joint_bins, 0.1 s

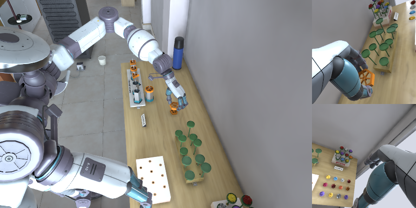R joints 120 90 -43 121 -87 113 -137, 406 -500 1446, 0 0 -100, 96 -27 0, 119, tips 21 -14 152, 30 130 154, 6 130 155. L joints 126 50 -114 109 89 -39 11, 707 114 1061, 1 -1 -100, -66 75 -1, 46, tips 22 -23 153, 33 -90 155, 9 -90 154. Torso joints 500. Base. Camera 473 -688 1931, 10 68 -72, 99 -15 0

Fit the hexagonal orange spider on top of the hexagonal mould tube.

128 128 128 128 128 128 128 255 128 128 128 128 128 128 128 128 128 132 138 124 137 117 126 142 67 128 128 128 128 128 128 128 128 128 128 128 128 128
